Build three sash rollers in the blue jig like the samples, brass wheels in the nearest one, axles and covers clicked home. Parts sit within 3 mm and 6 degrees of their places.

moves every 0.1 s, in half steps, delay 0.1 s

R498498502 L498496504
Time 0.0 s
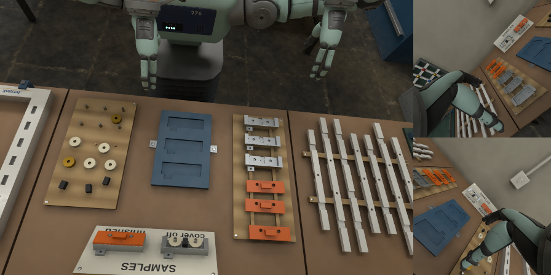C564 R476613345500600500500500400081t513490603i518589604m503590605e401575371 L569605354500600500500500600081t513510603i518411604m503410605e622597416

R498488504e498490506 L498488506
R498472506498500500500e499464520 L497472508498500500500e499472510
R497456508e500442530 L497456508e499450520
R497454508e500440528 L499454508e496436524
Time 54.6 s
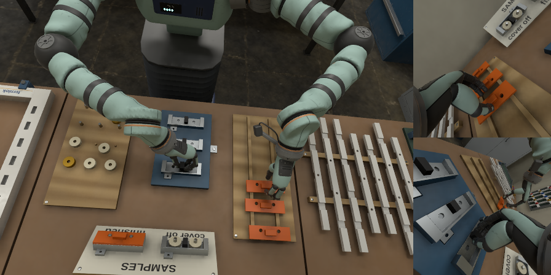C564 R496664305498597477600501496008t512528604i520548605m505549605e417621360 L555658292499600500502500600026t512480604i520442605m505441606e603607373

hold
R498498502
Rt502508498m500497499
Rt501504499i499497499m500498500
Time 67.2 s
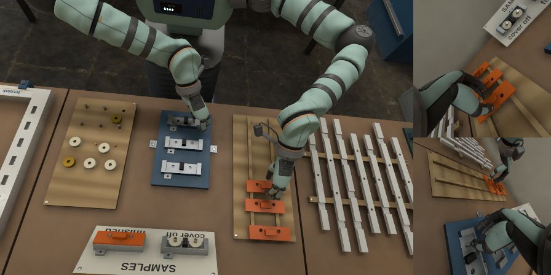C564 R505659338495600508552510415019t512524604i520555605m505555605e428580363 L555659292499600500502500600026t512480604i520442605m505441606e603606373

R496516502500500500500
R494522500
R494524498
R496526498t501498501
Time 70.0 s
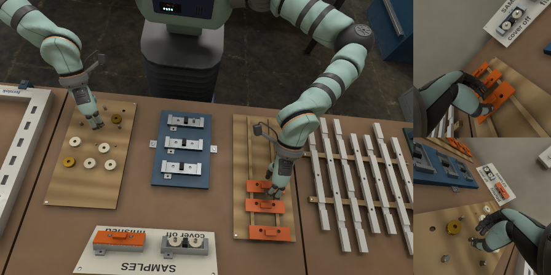C564 R434659335501600500534500406017t513525605i520554605m505554605e371584397 L554658292499600500502500600026t512480604i520442605m505441606e603606373

hold
hold
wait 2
R502498502
R504498502
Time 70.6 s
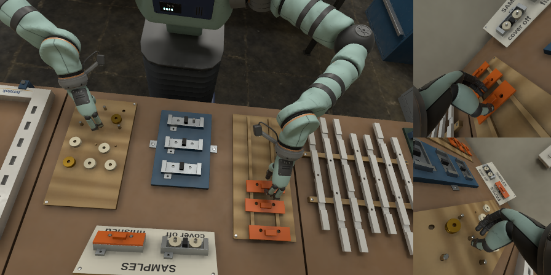C564 R434660335500600500534500406017t513525605i520554605m505554605e370584397 L554658292499600500502500600026t512480604i520442605m505441606e603606373

hold
hold
hold
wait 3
R498506502t500506500i500495500m500496500
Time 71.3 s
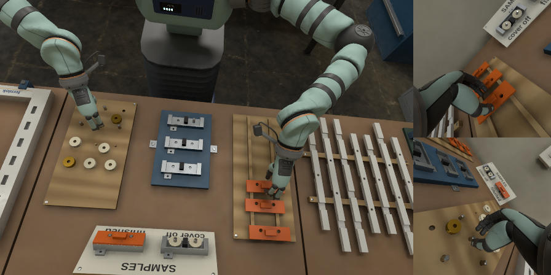C564 R434660335500600500534500406017t513525605i520554605m505554605e371585397 L554658292499600500502500600026t512480604i520442605m505441606e603606373

R498516504
R500518504i500495500m500496500
R500516502t500503499i500499500m500499500
R500508502t501506498i499497499m500498499
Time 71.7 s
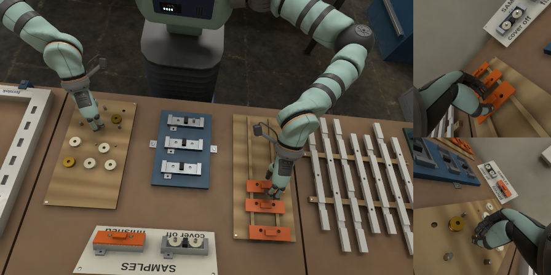C564 R434663335500600500534500406008t513530605i520549605m505550605e371586396 L554658292499600500502500600026t512480604i520442605m505441606e603606373

R500504502t500501500i500499500m500500501
Rt500504499i500498500m500498500
hold
Ri500498499
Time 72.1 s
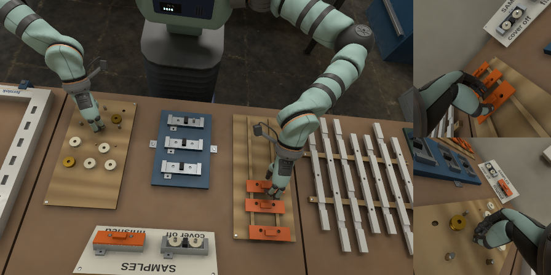C564 R434665335500600500534500406003t513533604i520548605m505549605e371587395 L554658292499600500502500600026t512480604i520442605m505441606e603606373

hold
hold
hold
R500494502
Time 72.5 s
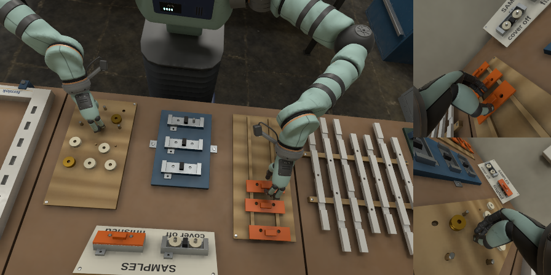C564 R434665335500600500534500406002t513534604i520547605m505549605e371587395 L554658292499600500502500600026t512480604i520442605m505441606e603606373

R500486502m500498499
R504474504e504484502
R520460506e508476498
R544454511498500500500e518476484
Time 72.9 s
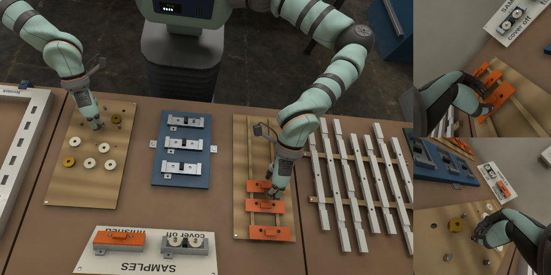C564 R435661335500600500534500406002t513534604i520547605m506548605e371585396 L554658292499600500502500600026t512480604i520442605m505441606e603606373

R574466516e535480459
R596480520498500498500e549486439
R606488522498500498500t501503499e568490428
R608492523496500498500e580488426
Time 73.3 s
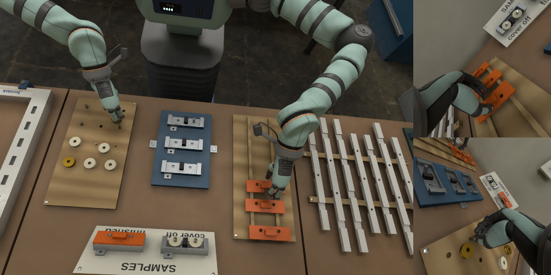C564 R452655339501600498534498406002t513534604i520547605m506548605e378581388 L554658292499600500502500600026t512480604i520442605m505441606e603606373

R605494524t501504499
R605492524496500498500i499498500
R604492522t500503499
R600492522498500498500
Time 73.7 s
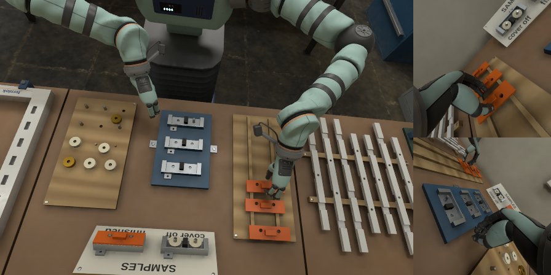C564 R475654343501600496534496406001t513534604i520547605m506548605e397578373 L555659292499600500502500600026t512480604i520442605m505441606e603606373

R582494520
R558494515
R528496509t500502499i500499499
hold
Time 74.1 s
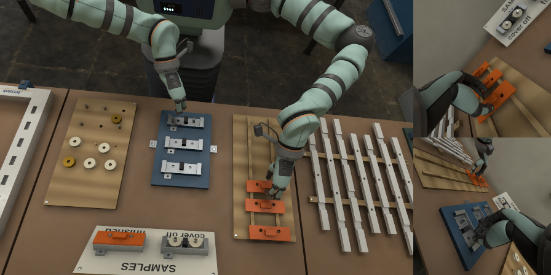C564 R491653347502600495534495406001t513534604i520547605m506548605e415576366 L555659292499600500502500600026t512480604i520442605m505441606e603606373

R498498502
Rt500503499
hold
hold
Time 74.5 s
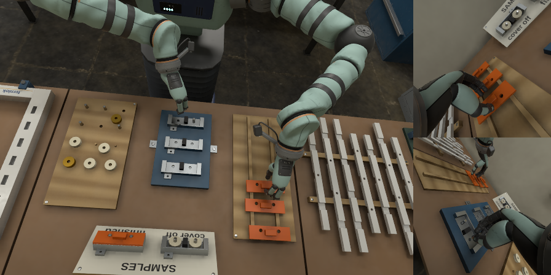C564 R492653346502600495534495406001t513534603i520547605m506548605e416576366 L554658292499600500502500600026t512480604i520442605m505441606e603606373

hold
hold
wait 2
R496496502
hold
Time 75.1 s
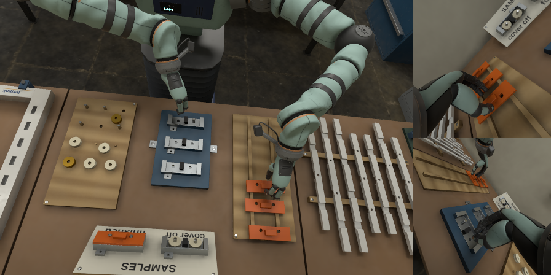C564 R492653346502600495534495406001t513534603i520547605m506548605e416577366 L555659292499600500502500600026t512480604i520442605m505441606e603606373

hold
hold
Rt501503499
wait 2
R492514500476500491500
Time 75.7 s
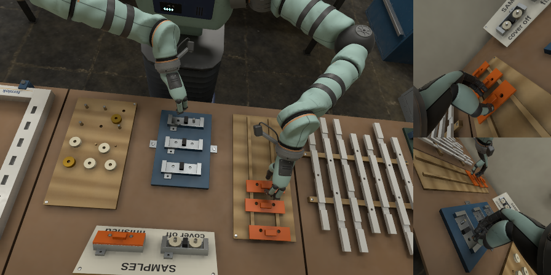C564 R491653346502600495534495406001t513534603i520547605m506548605e416576366 L555659292499600500502500600026t512480604i520442605m505441606e603606373

R488528500452500485500
R490532502448498481500
R494530500454498483500
R496522504468500487500
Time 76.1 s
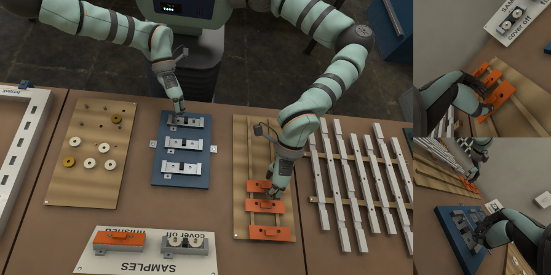C564 R490658345511595470533468411001t513534603i520547605m506548605e415586362 L555659292499600500502500600026t512480604i520442605m505441606e603606373

R498514506484500494500m500498499
R498506506494500498500e494532498
R496502506e486526500
R496498506502500500500
